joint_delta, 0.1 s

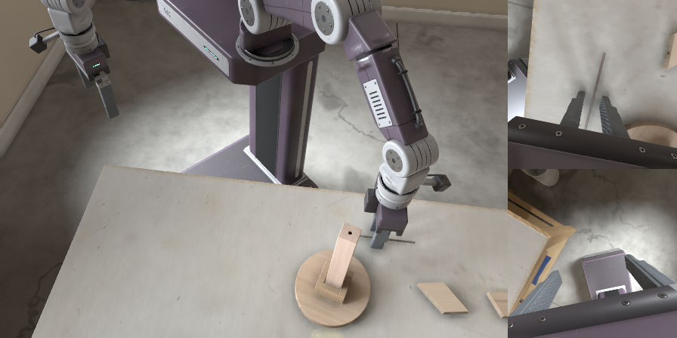R joints -32 39 82 0 59 32, 431 49 106, 0 0 -100, 0 -100 0, 110. L joints 81 55 74 0 51 54, 136 655 12, 0 0 -100, 71 71 0, 28. Torso joints 684. Camera 627 891 861, -37 -49 -79, -80 60 0

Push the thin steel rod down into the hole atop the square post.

R500501498500501500500 L501504495503504497472
